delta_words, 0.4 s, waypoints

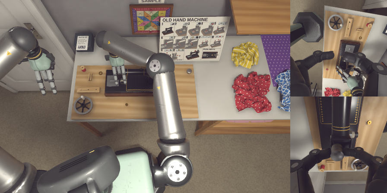R -149 974 525, 3 100 -2, 10 -3 -99, 18, tips 0 -22 129, 23 100 131, 0 15 130, -23 101 131. L -411 761 392, 0 100 -1, -8 1 100, 16, tips 0 17 129, 23 -103 129, 0 -16 130, -23 -102 129. Base. Camera 1199, -1 94 34, 100 1 0

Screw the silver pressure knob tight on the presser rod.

R left 3 tipaway 1 cw 49 tipright 1 close 15t500507497i500490508m500490495r500489508 L right 0 tipaway 0 open 1t500500500i500501500m500499500r500500500 B500500500
